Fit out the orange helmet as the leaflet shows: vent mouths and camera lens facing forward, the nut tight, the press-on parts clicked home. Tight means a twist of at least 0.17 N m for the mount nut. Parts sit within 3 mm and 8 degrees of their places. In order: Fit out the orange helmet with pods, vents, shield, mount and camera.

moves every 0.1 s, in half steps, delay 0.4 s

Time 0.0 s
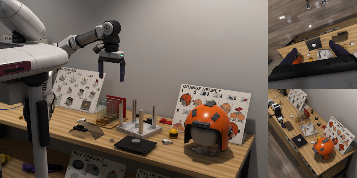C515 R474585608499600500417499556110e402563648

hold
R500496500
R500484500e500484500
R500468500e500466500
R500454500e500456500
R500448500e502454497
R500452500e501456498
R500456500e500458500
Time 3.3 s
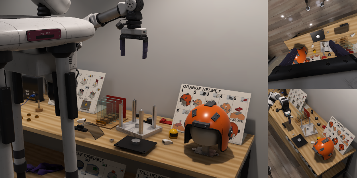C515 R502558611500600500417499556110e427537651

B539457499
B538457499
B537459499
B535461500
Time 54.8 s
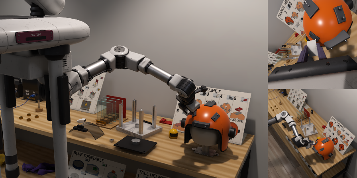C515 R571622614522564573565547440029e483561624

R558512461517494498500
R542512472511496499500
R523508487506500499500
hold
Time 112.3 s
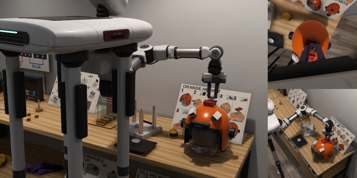C515 R602614642499600500600501503024e515564669

R498504496500606500500
R497504498500608500500
R496504499500608500500
R496504502499608502500
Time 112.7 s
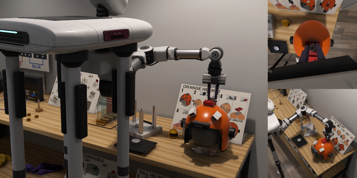C515 R602616642499600500596501473024e515566669

R498504503499608502500
R500504503499606502500e506522502
R502504501500606500500
R500504500500608500500
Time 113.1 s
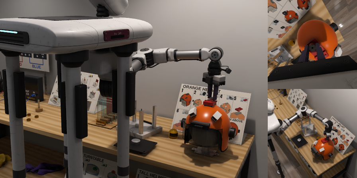C515 R602616642500600501549501413024e515569670

R500504500500608500500
R498504499502608501500
R498504499502606501500
R497504500500606500500e497492500
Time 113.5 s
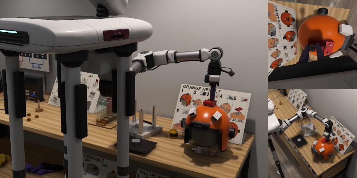C515 R602616642500600500473500404024e516573670

R499504502500608500500
R499504502500608500500
R500502500502608501500
R498502499502608501500
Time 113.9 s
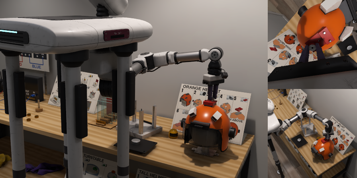C515 R602616642500600500413500451024e516574670

R498502499500606500500
R499502502500606500500e498486499
R499502502500606500500
R499502502500606500500
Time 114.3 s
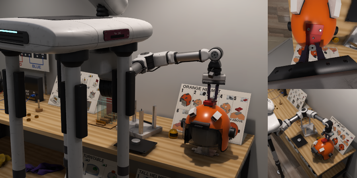C515 R602616642500600500401500517024e516574670

R499502502502600501500
R499496502502562501500
R499492502500522500500
R499490502500504500500
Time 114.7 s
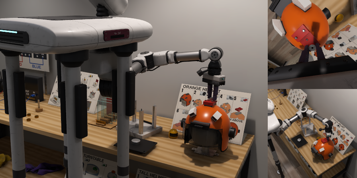C515 R602616642500600500451500587024e516573670

hold
hold
R500494500
R500498500500498500510
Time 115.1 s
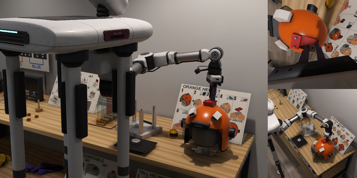C515 R602616642500600500496500600024e516574670

hold
R499500502
hold
hold
hold
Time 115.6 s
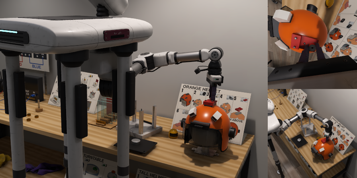C515 R602616642500600500496500600024e516574670

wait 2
R501500498500454500500
R501502498500406500500
R500502500500388500500
R499500502500386500500
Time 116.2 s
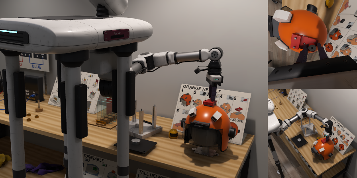C515 R601616643500600500496500600034e516574670

R500498500500386500500
R501500498500386500500
R500500500500386500500
R500500500500386500500
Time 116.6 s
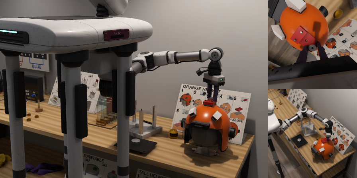C515 R602616642500600500445500584034e516573670

R500500500500386500500
R500500500500386500500
R500500500500388500500
R500500500500388500500
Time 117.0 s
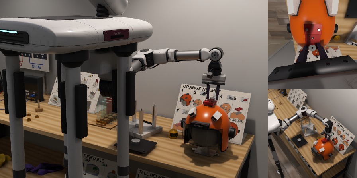C515 R602616642500600500401500514034e515569670

R500498500500386500500
R500500500500386500500
R500500500500386500500
R499500502500386500500e493470492
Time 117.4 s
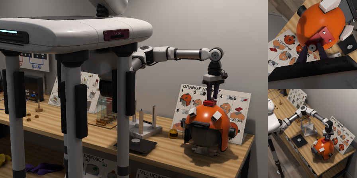C515 R602616642499600500423500436034e515565669

R500500500501386498500
R500500500501386498500e497498500
R500500500500386500500
R499500502500386500500e500498500
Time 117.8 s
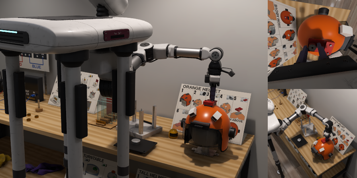C515 R602616642499600500497500400034e515561668

R500498500500386500500e502506501
R500500500500386500500
R500500500500386500500e500492497
R500498500500386500500e502502501
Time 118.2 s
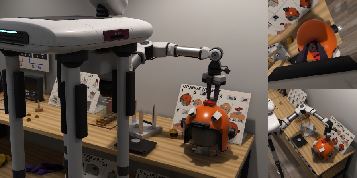C515 R601616642499600500573501431034e514558667

R500500500500386500500
R500502500500394500466
R500500500500432500500
R500500500500472500500
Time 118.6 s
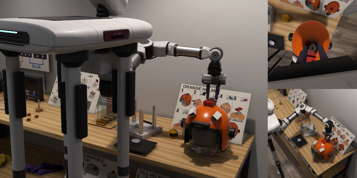C515 R602616643499600500600501509034e514557667

R500500500
hold
hold
hold
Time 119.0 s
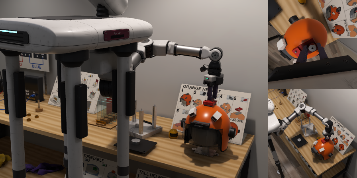C515 R601616642499600500570500571034e514555666

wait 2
R500500500500546500500e502518507
R500500500500594500500
R500500500500612500500
R500500500500614500500
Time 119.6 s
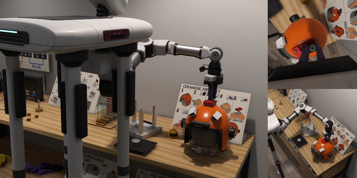C515 R601616642499600500568500573023e514555666

R500500500500614500500
R498500499500614500500
R498500499500614500500
R498500499500614500500
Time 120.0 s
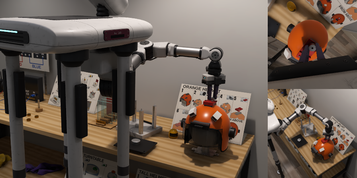C515 R602616643499600500596501528023e514559667

R498500499500614500500
R498500499500614500500e504526505
R498500499499614502500
R497500500499614502500
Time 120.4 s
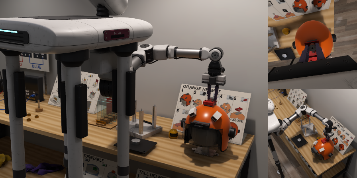C515 R602616643500600500584501446023e515564669

R497500500500614500500
R497500500500614500500
R497500500500614500500
R497498500500614500500
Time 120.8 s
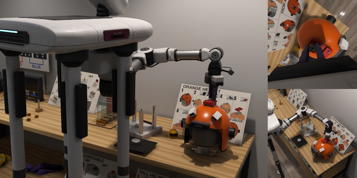C515 R602616642500600500527500404023e516568669

R499498502500614500500
R499498502500614500500
R499498502500614500500
R499498502500614500500
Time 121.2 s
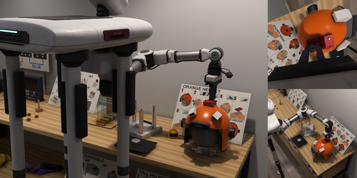C515 R602616642500600500446500416023e516571670

R499498502500612500500e498490499
R499498502500612500500
R500498503500614500500
R500498503500614500500
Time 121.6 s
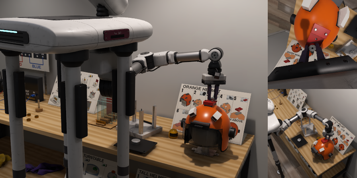C515 R602616642500600500400500496023e516574670

R500498503501614498500
R502498501501606498510
R502498501500570500500
R502498501500528500500
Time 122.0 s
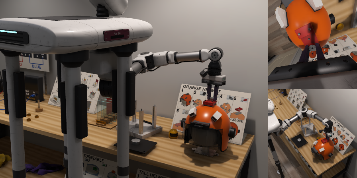C515 R601616642499600499430500571023e516574670

R502498501501506498500
hold
hold
hold
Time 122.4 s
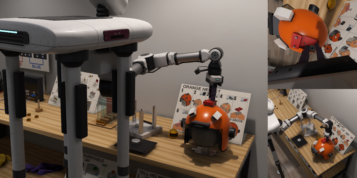C515 R601616642499600500494500600023e517576670

hold
R498502499500454500500
R500502500500406500500
R500500500500388500500
R500500500500386500500
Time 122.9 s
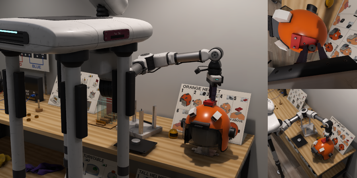C515 R602616643500600500496500600033e517575670

R500500500500386500500
R500500500500386500500
R500500500500386500500
R500500500498386499500
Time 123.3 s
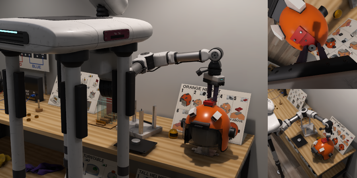C515 R602616642500600500445500584033e516574670

R500500500498386499500
R500500500500386500500
R500500500500386500500
R500500500500386500500
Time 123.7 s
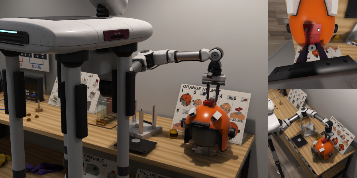C515 R602616642499600501401499515033e516571670

R500500500500386500500
R500500500500388500500
R500500500500388500500
R500500500500386500500
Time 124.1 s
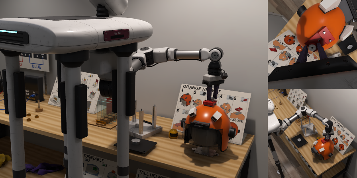C515 R602616642500600500423500436033e515567669

R500498500500386500500
R500500500500386500500e498484496
R500500500500386500500
R500500500500386500500
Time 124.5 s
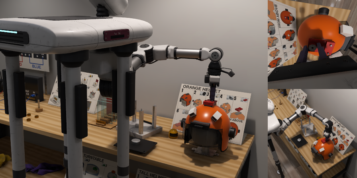C515 R602616642499600500496500400033e514563668

R500500500500386500500e498496499
R500500500500386500500e499504502
R500500500500386500500
R500498500502386501500e502504501
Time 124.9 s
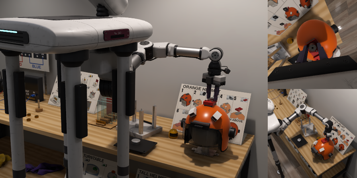C515 R602616642499600500572500431033e514559667

R500500500502386501500
R500502500500394500467
R500500500500432500500
R500500500500472500500
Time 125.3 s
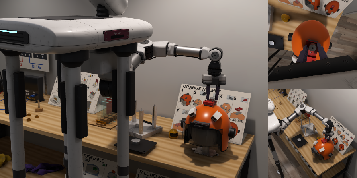C515 R602616642500600500600500508033e514557667

hold
hold
hold
hold
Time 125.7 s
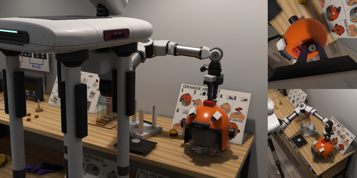C515 R601616642499600500570500571027e514555666

R500500500500546500500
R500500500500594500500
R500500500500612500500e503530510
R500500500500614500500
R500498500500614500500
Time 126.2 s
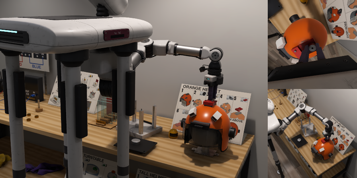C515 R601616642499600500571500571023e514555666

R498498499500614500500
R498498499500614500500
R498498499499614502500
R498498499499614502500
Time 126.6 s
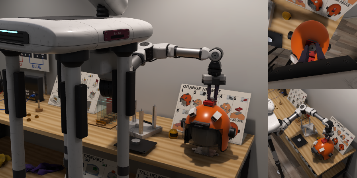C515 R602616643500600500600501496023e514561668

R498498499500614500500
R498498499500614500500
R497498500500614500500e505522504
R497498500500614500500
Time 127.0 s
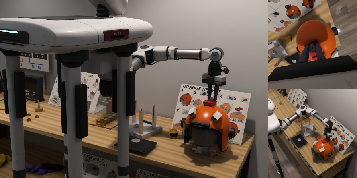C515 R602616642500600500564501423023e515565669

R497498500500614500500
R497498500500614500500
R497498500502614501500
R499498502502614501500
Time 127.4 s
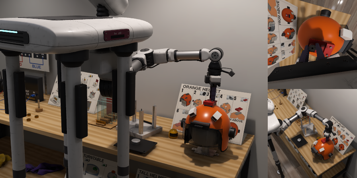C515 R602616642500600500485500401023e515569670

R499498502500614500500
R499498502500614500500
R499498502500614500500
R499498502500614500500e498490499
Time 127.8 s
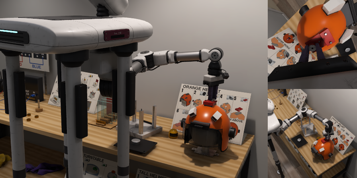C515 R602616642500600500422500437023e516572670

R499498502500614500500
R500498503500614500500
R500498503500614500500
R502498501501612498500
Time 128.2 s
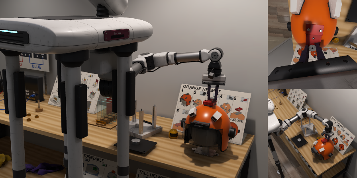C515 R602616642500600500404500527023e516575670

R502498501501606498510
R502498501500570500500
R502498501500528500500
hold
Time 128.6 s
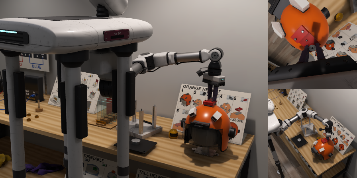C515 R601616642499600500456500590023e516575670

R500498500
R500500500500500500500
hold
hold
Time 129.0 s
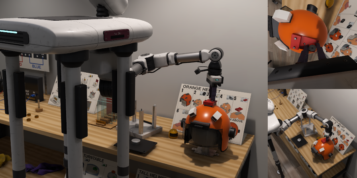C515 R602616642499600500497500600033e517576670

hold
R500500500500452500500
R500502500500406500500
R500502500500388500500
R498500499500386500500
R500498500500386500500
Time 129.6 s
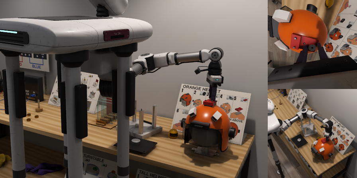C515 R602616642499600500493500600033e517576670

R500500500500386500500
R500502500500386500500
R500500500500386500500
R500498500500386500500
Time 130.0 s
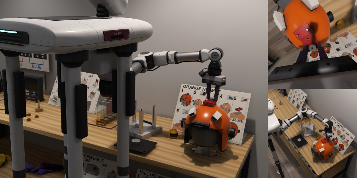C515 R601616642499600500422500562033e516573670

R500500500500386500500
R500500500500386500500
R500500500500386500500
R500500500500388500500
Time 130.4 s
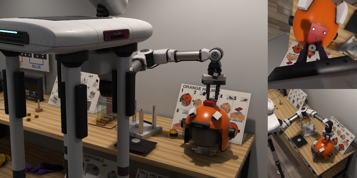C515 R602616642499600500401499483033e516570670

R500498500500388500500
R500500500500386500500
R500500500500386500500
R500500500500386500500e498484496
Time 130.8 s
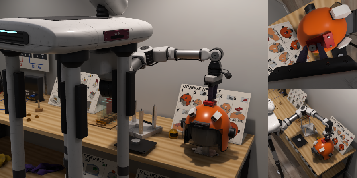C515 R602617642499600500447500415033e515566669

R500500500500386500500
R500500500500386500500
R500500500502386501500e499484494
R500500500502386501500e500502500
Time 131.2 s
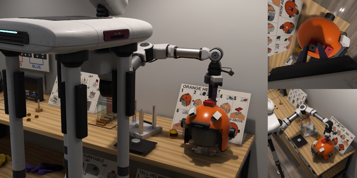C515 R602616642499600500528500404033e514561668

R500500500500386500500
R500500500500386500500e497490498
R500498500500386500500e499502502
R500500500500386500500
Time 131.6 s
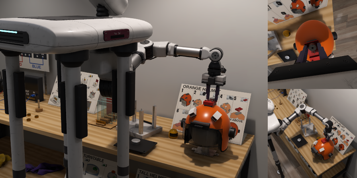C515 R602616642499600500590501457033e514558667

R499502502500394500467e500490497
R500500500502432501500
R500500500500472500500
hold
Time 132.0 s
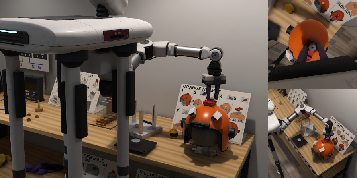C515 R602616642500600500592501539033e514558667

hold
hold
hold
hold
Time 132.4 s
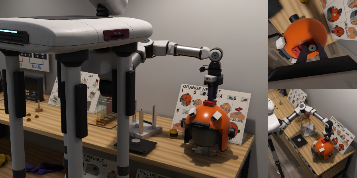C515 R602617643500600500568500573028e514556666

hold
R500498500500546500500
R500498500500594500500
R500498500500612500500
R500498500500614500500
R498498499500614500500
